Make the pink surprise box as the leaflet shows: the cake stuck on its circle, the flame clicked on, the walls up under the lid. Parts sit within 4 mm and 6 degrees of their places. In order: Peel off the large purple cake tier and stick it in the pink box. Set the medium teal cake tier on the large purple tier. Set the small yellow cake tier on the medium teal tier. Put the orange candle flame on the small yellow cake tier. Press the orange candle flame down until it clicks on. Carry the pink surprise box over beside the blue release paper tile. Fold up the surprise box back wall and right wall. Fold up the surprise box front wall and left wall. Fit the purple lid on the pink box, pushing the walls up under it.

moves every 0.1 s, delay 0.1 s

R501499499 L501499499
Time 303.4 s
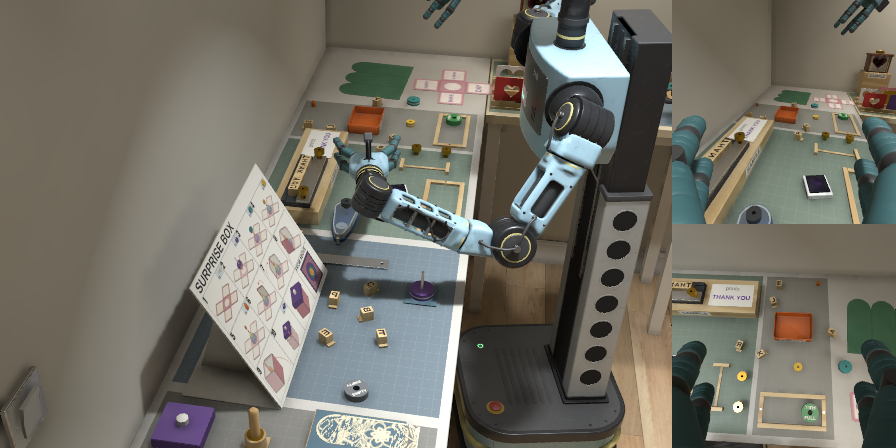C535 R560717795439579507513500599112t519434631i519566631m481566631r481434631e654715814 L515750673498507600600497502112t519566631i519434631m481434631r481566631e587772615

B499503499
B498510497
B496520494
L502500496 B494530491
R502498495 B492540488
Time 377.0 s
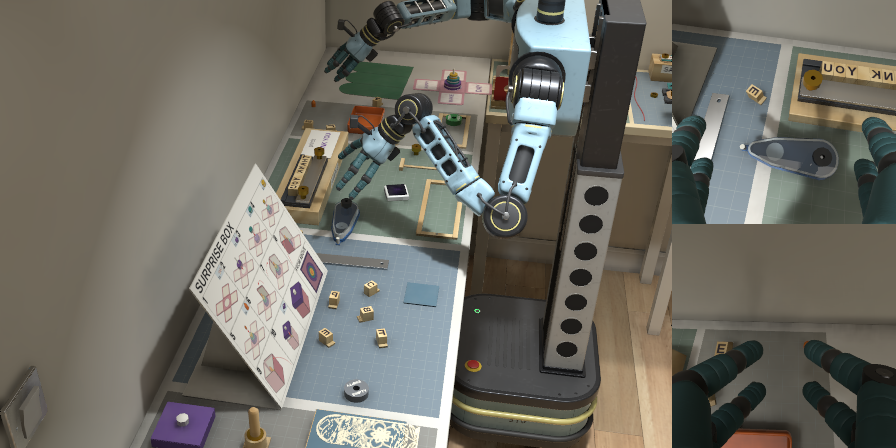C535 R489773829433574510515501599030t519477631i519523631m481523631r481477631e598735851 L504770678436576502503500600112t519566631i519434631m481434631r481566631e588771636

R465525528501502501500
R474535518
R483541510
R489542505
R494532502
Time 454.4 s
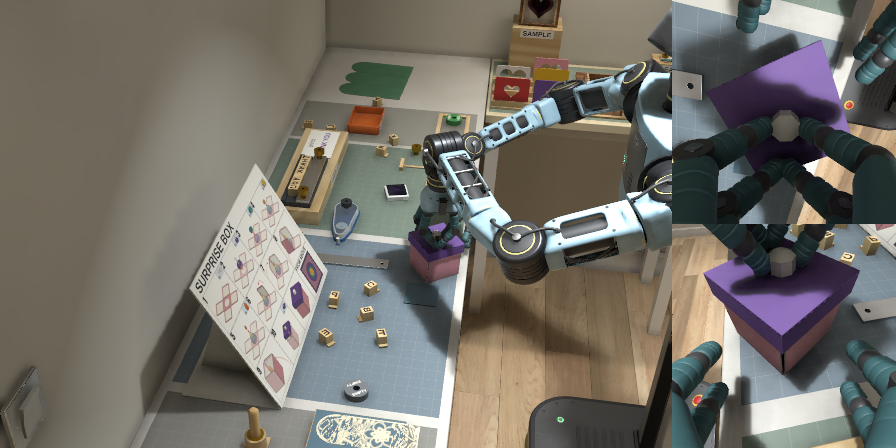C535 R559795660471557423406500535092t518446631i519554631m481554632r481446632e643751735 L552783635500600500600500502015t518516630i519485630m481495630r481504630e582742565

R515470533
R511477523
R506487512
hold
hold
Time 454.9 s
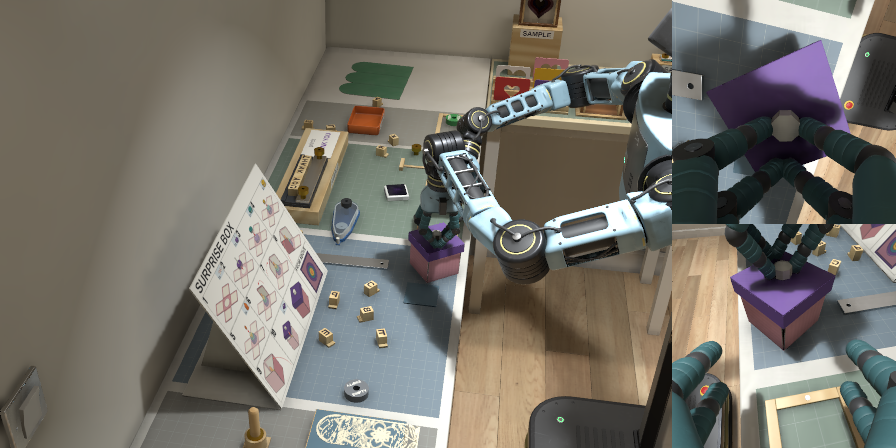C535 R563787669471557423406500535092t518446631i519554631m481554632r481446632e649745741 L552783635500600500600500502015t518516630i519485630m481495630r481504630e582742565

hold
hold
Lt500486495i500524488m500521487r500478487
Lt500499500i500499500m500499500r500499500
Lt500502500i500498500m500498500r500502500
Lt500504500i500496500m500496500r500504500
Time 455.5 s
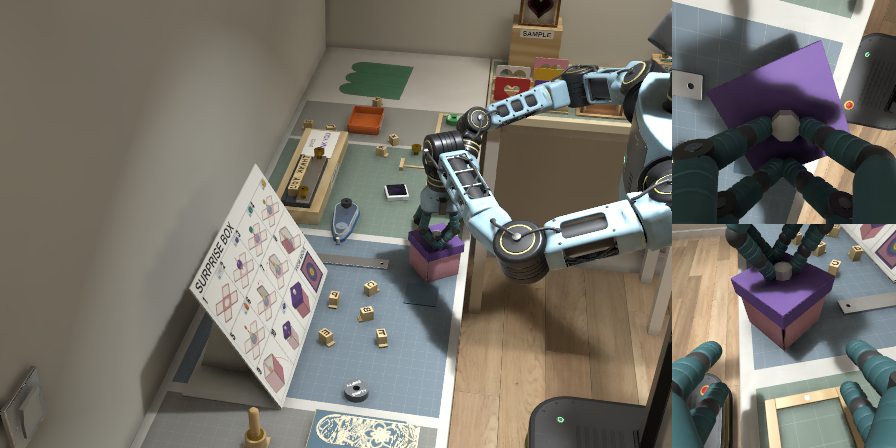C535 R563787669471557423406500535092t518446631i519554631m481554632r481446632e649745740 L552783635500600500600500502018t518517631i519484631m481493631r481505631e582742565

Lt500511500i500491500m500485500r500516500
Lt500518500i500483500m500479500r500523500
Lt500511500i500488500m500481500r500521500
Lt500503500i500494500
hold
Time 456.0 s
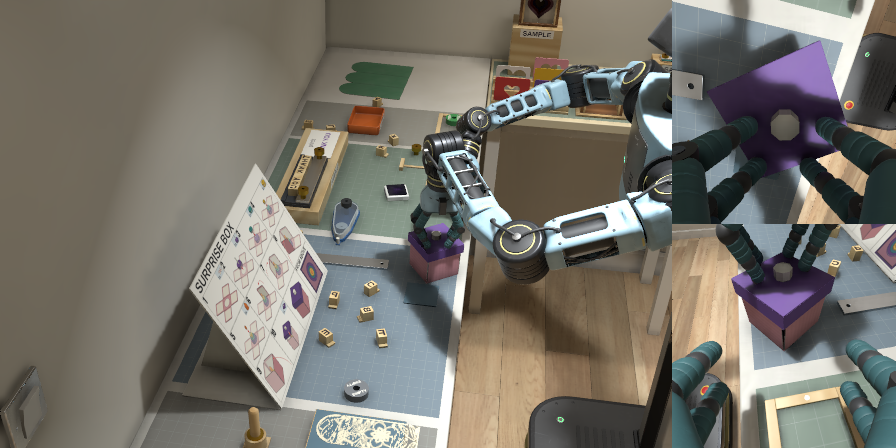C535 R563787669471557423406500535092t518446631i519554631m481554632r481446632e649745740 L552783635500600500600500502047t518533631i519470631m481473631r481526631e582742565

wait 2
Lm500499500r500501500
L501499499
hold
L501492498
L500481497
L497472489e493480492
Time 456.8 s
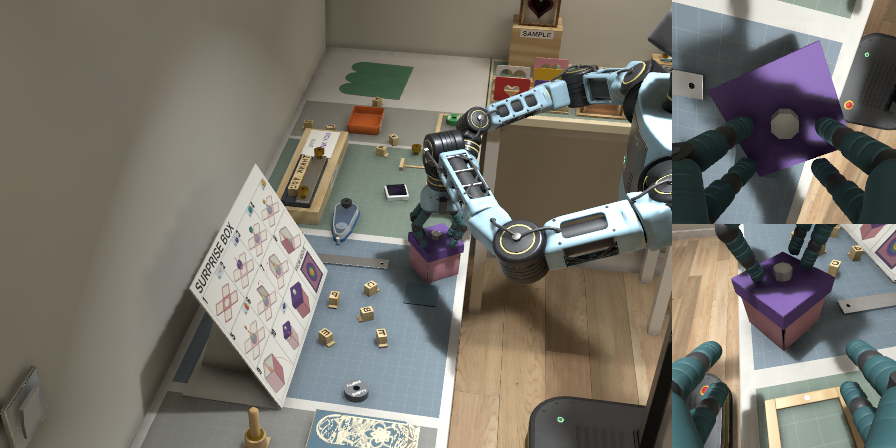C535 R563787669471557423406500535092t518446631i519554631m481554632r481446632e649745740 L552781635500600500600500502045t518531631i519470631m481470631r481530631e582741565

L492470475e491471479
L486472461e493470467
L483475451e497476462
L482477447e501483462
L481478446e503480462
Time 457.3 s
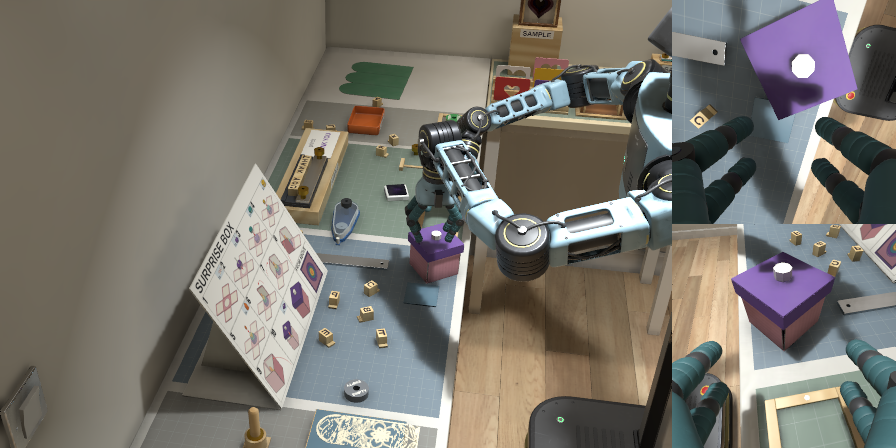C535 R563787669471557423406500535092t518446631i519554631m481554632r481446632e649745740 L547770620499600501600500502045t518531631i519470631m481470631r481530631e580731553

L485482455e504482468
L490489471
hold
L499498496499500500500
hold
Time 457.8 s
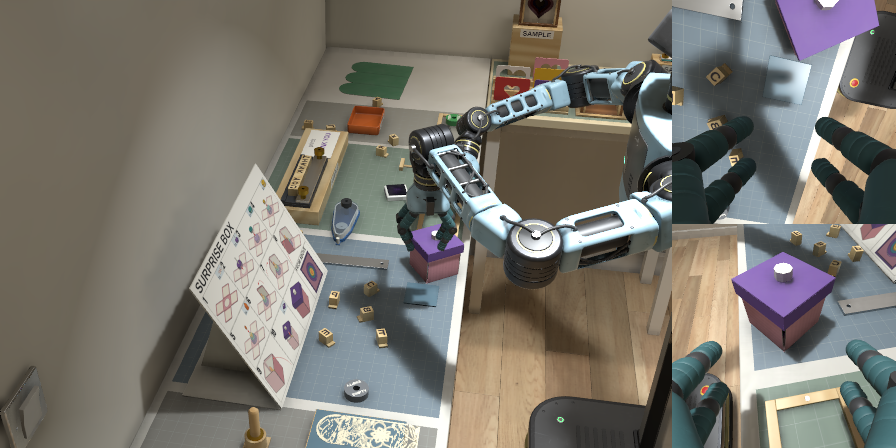C535 R563787669471557423406500535092t518446631i519554631m481554632r481446632e649745740 L542765609500600501600500502045t518531631i519470631m481470631r481530631e581726544

hold
hold
hold
hold
hold
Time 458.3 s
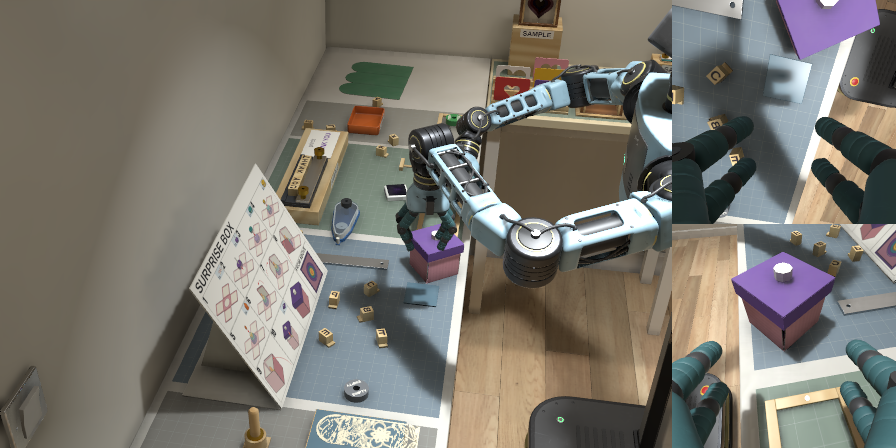C535 R563787669471557423406500535092t518446631i519554631m481554632r481446632e649745740 L542765609500600500600500502045t518531631i519470631m481470631r481530631e581726544

hold
hold
hold
hold
hold
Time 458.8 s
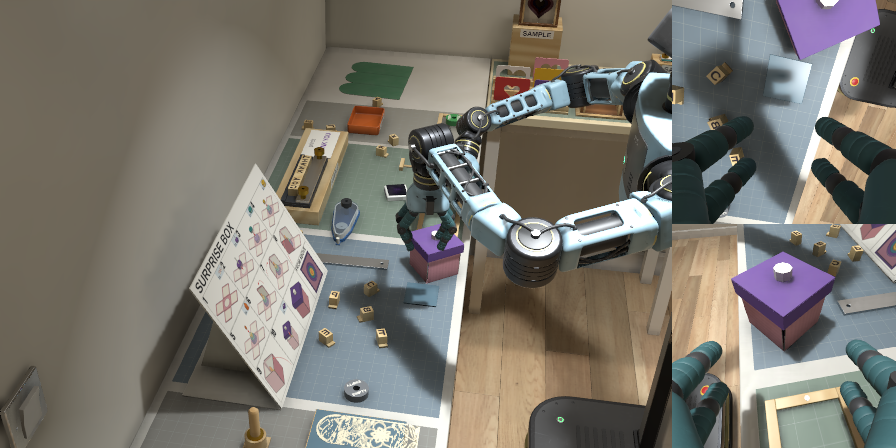C535 R563787669471557423406500535092t518446631i519554631m481554632r481446632e649745740 L542765609500600500600500502045t518531631i519470631m481470631r481530631e581726545

done
